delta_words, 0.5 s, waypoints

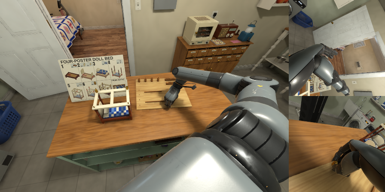R 183 632 456, 1 100 0, -72 1 -69, 6, tips 17 36 123, 25 63 124, 6 54 124, -13 40 65. L -335 30 160, 25 -13 96, 88 -38 -28, 96, tips 17 13 122, 29 -106 123, 6 -107 125, -18 -107 121. Base. Head -33 50. Camera 660, 0 76 65, 100 0 0

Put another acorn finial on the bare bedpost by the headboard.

R up 13 tipaway 0 close 6t501510497i499492498m500495498r500500494 L right 0 B500500500 E501500
